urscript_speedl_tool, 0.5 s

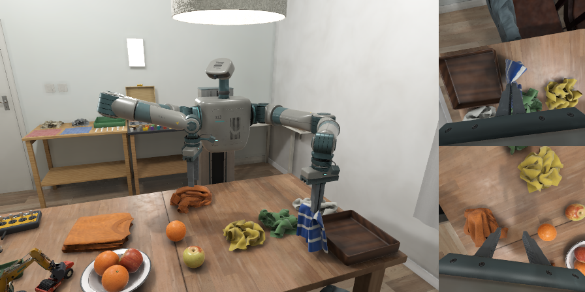R -113 524 1085, 0 100 0, -22 0 -98, 60. L 361 541 881, 0 100 0, -96 0 -29, 4. Base. Camera 712, 0 32 95, 100 0 0

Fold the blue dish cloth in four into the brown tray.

speedl(in_tool([0.000, 0.000, 0.000, 0.00, 0.00, 0.00]), a=5) # right
rq_move(135) # right
speedl(in_tool([0.000, -0.068, 0.022, -0.08, 0.00, 0.00]), a=5) # left
rq_move(243) # left
set_base([0.000, 0.000, 0.000])
